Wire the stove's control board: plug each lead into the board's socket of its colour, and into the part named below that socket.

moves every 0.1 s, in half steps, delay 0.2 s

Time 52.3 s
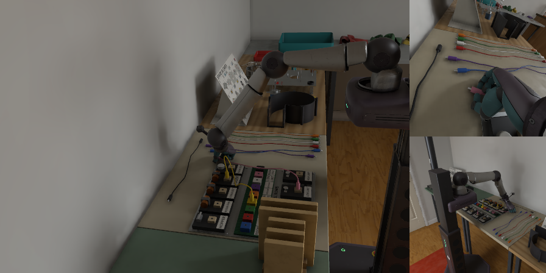C527 R503722623473594521563500578002t518534605i519558607m506544572r490540564l479539558e559608594

R502498500m500500497r500500497l500500498
R502494500t500503498i500496498m500500497r500500497l500500498
R502480500i501495498m500500497l500500498
R502460501500498498500t500502499i500497498m500500497r500501498l500501498
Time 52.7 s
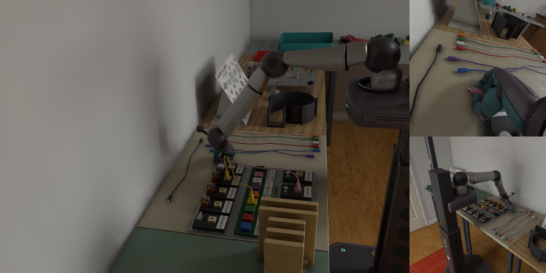C527 R503722623473594521563500578002t518534606i518558608m506544568r490540561l479540555e559608594

R504434501496484493500m500501498
R508418498492464484500r500501499
R511400493488440470500r500501499
R517388487488424460500
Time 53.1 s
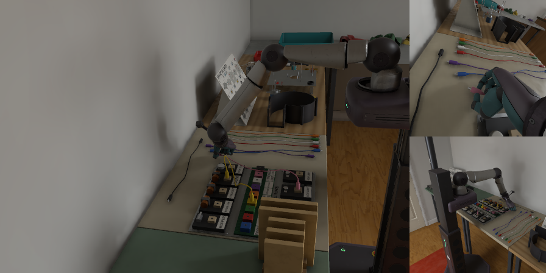C527 R504715623474595519559500581003t518534606i518558608m506544565r490541559l478541553e559602596

R527382477490414453500i501496498
R542384462495408450500t501503498m500500499r499501499
R561406441502406450500t501504498i501495498l500501499
R581430420510406450500m500500498r500501498
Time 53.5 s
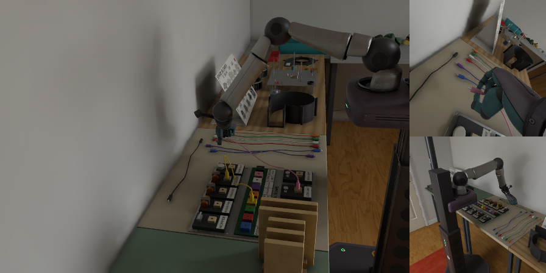C527 R507696619493600504517497599003t518534606i518558608m506545565r490542558l478541552e563580601

R594462406517408452500t500502499i501496499m500500499r500501499
R598484401524408455500m500500501l500499500
R597504403530408457500r500500501
R592518406536408462500i500497498l501499501
